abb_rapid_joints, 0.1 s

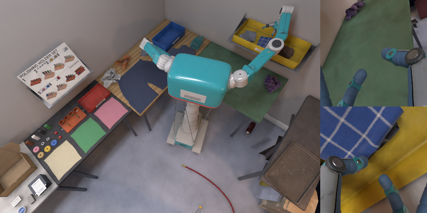R joints 95 56 -72 37 89 -98 21, 609 -467 1268, 14 -6 -99, 93 -34 15, 24, tips 0 -19 123, 96 0 109, 0 19 123, -90 0 114. L joints 57 64 -105 120 -141 -19 -72, 294 101 982, 5 -95 -32, -99 -10 13, 32, tips 0 23 123, 95 0 109, 0 -23 124, -95 0 110. Torso joints 578. Base. Camera -792 -85 2350, 40 22 -89, 35 -93 -8
T_ROB_R: MoveAbsJ [95.3,55.8,-72.2,36.6,89.2,-97.8,20.7], vmax, fine, tool0;
T_ROB_R: g_MoveTo 24.4;
T_ROB_R: Set_thumb [0.0,-18.8,122.9];
T_ROB_R: Set_index [95.7,0.0,108.8];
T_ROB_R: Set_middle [0.0,19.0,123.1];
T_ROB_R: Set_ring [-89.8,0.0,114.0];
T_ROB_L: MoveAbsJ [57.4,63.9,-105.4,119.6,-141.1,-18.6,-72.1], vmax, fine, tool0;
T_ROB_L: g_MoveTo 31.8;
T_ROB_L: Set_thumb [0.0,22.7,123.1];
T_ROB_L: Set_index [95.3,0.0,109.4];
T_ROB_L: Set_middle [0.0,-22.5,123.6];
T_ROB_L: Set_ring [-94.9,0.0,109.8];
Set_torso [578.2];
Set_base [0.0,0.0,0.0];

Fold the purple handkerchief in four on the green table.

T_ROB_R: MoveAbsJ [96.2,56.7,-75.2,38.0,91.8,-97.1,21.4], vmax, fine, tool0;
T_ROB_R: g_MoveTo 25.0;
T_ROB_R: Set_thumb [0.0,-19.2,123.1];
T_ROB_R: Set_index [96.0,0.0,108.5];
T_ROB_R: Set_middle [0.0,19.5,123.5];
T_ROB_R: Set_ring [-94.2,0.0,110.1];
T_ROB_L: g_MoveTo 31.9;
T_ROB_L: Set_thumb [0.0,22.8,123.1];
T_ROB_L: Set_index [96.6,0.0,108.6];
T_ROB_L: Set_middle [0.0,-22.6,123.6];
T_ROB_L: Set_ring [-96.1,0.0,108.8];
